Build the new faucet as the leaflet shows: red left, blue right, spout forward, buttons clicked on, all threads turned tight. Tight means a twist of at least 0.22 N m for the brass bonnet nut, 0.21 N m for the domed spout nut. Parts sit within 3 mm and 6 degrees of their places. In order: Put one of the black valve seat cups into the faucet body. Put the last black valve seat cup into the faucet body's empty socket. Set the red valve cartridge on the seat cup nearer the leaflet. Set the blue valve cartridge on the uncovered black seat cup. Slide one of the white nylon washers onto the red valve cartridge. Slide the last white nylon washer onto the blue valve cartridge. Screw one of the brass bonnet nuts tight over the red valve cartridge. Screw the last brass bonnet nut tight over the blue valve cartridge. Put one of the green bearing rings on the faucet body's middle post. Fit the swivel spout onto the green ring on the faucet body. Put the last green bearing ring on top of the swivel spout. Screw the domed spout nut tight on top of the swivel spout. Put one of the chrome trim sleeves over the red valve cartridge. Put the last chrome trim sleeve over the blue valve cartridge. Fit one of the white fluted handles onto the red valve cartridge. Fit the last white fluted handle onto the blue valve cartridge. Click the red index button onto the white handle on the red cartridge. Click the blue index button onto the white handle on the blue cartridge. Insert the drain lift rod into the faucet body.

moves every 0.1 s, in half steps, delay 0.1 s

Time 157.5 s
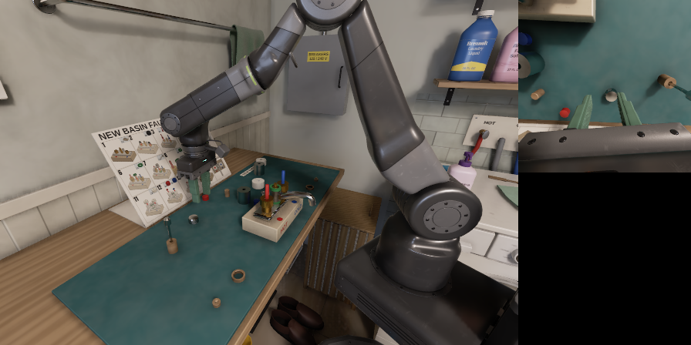C526 R453593392500600500468500405039e520481362

R478538500500466500500
R494520499500478502500
hold
hold
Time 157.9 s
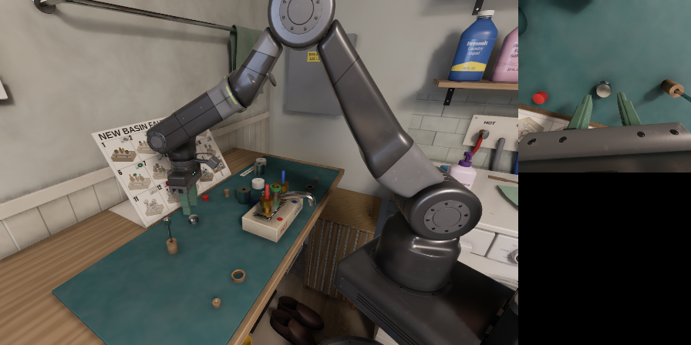C526 R448600392500600500487500401039e516485363

hold
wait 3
R504496498
hold
hold
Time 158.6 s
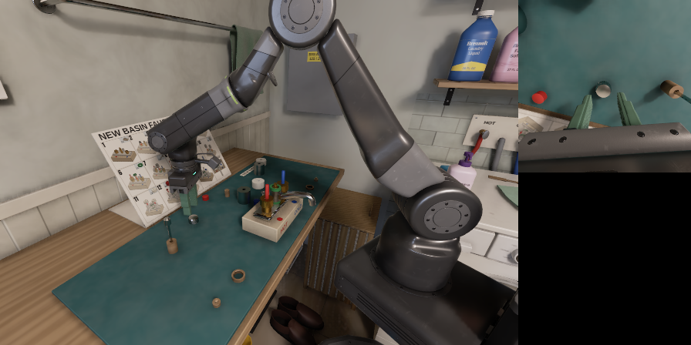C526 R448599392500600500487500401039e516484363

hold
R504514502
R504528502
R504534502
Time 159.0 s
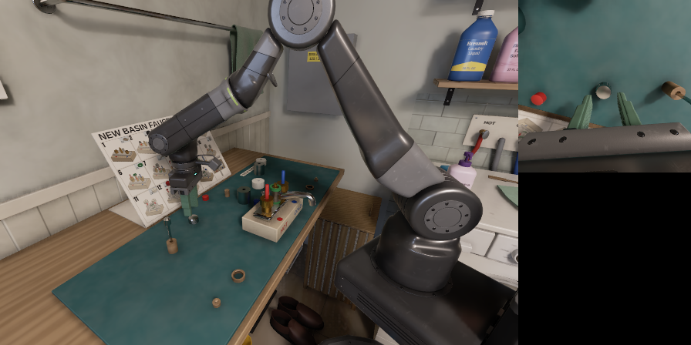C526 R448603392500600500487500401039e514486363

R504532500
R504528500
R504522500
R504510500
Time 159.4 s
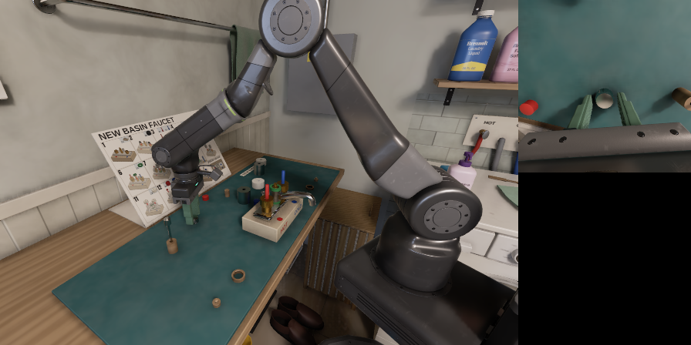C526 R448609393500600500487500401039e511489364

hold
hold
R502498498500500500461
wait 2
R502498500
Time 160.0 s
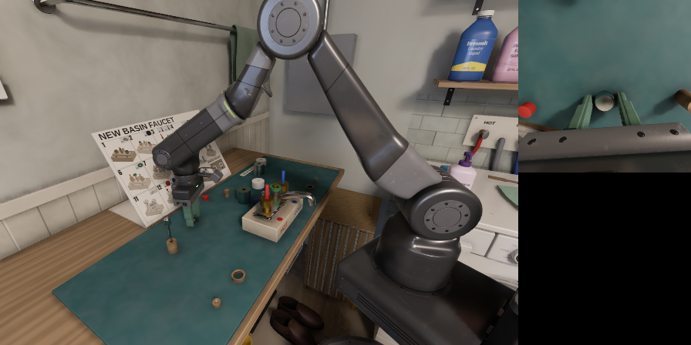C526 R449610393500600500487500401033e511489364

hold
hold
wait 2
R506478501500490500500
R512454501500480500500
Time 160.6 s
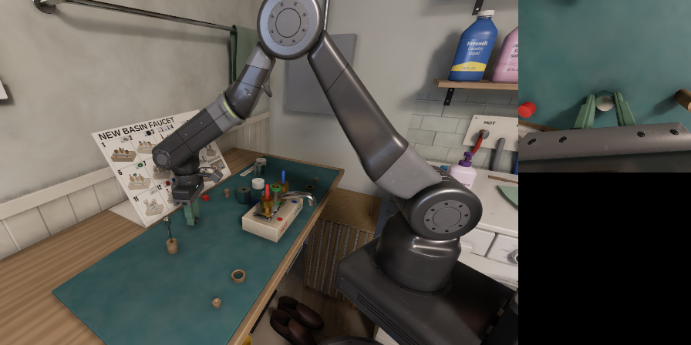C526 R449609393500600500488500401029e512488364

R530430501500472500500
R548420501500468500500
R568420502500464500500
R580428504500464500500
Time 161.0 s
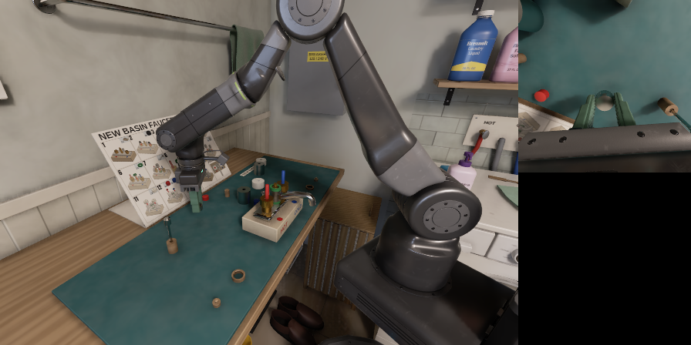C526 R456594393500600500510500401029e525477362

R588436504500464500500
R594442505500464500500
R598450505500464498500
R600456503500464498500
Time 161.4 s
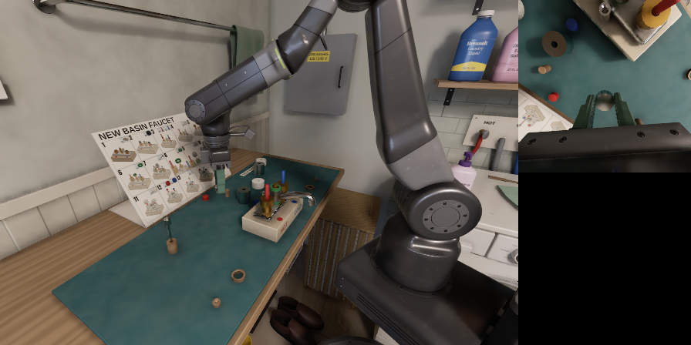C526 R475581394499600500537500407029e545467360

R602462504500464498500
R604468506500464500500
R600480505500464500500
R592496505500466498500
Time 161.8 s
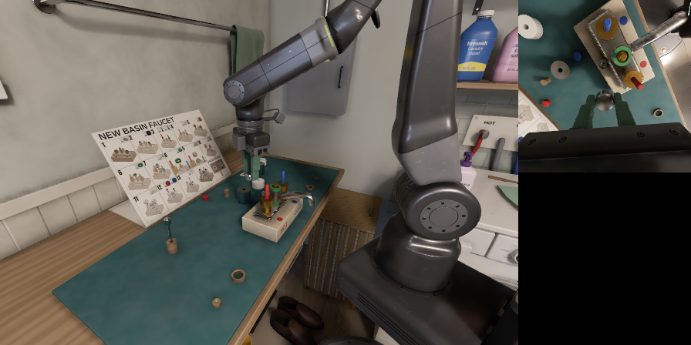C526 R497574395499600500561500421029e565460357

R564516504500470498500
R532528503500476500500
R512520501500488500500
hold
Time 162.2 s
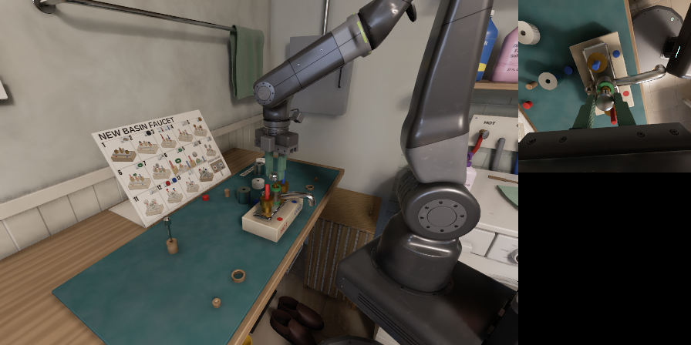C526 R509577396500600500576500435029e568460356

hold
R500498500500500500500
R500500500
R500508500
R500514500
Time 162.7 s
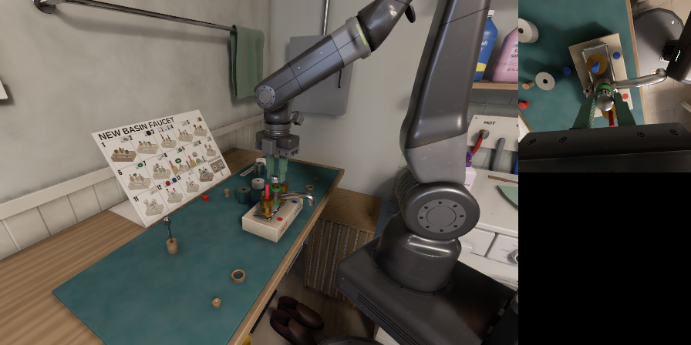C526 R509578396500600500576500435029e568460356

R502518500
R502516500
R502508500
R502502500
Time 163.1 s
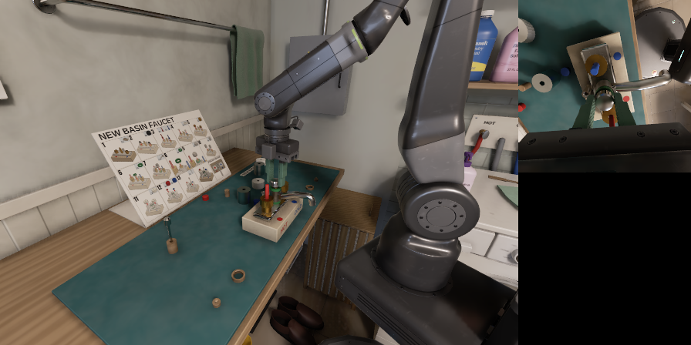C526 R509581396500600500576500435029e566460357

hold
hold
R502502500500542500500
R502502500500584500500
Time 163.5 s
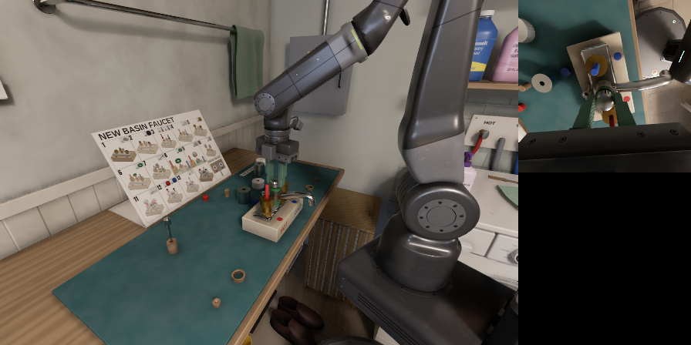C526 R509581396500600500568500427029e566460357

R502502500500600500500
R502502498500602500500
R502502498500602500500
R500502500500602500500
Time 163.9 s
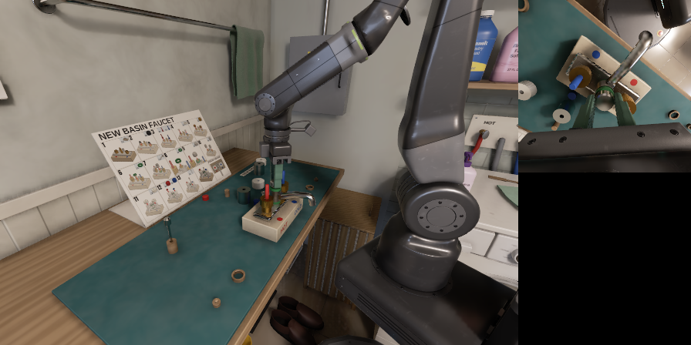C526 R509581396500600500499500400029e566460357

R500502500500602500500
R500502500500602500500
R500502500500602500500
R500502500500602500500
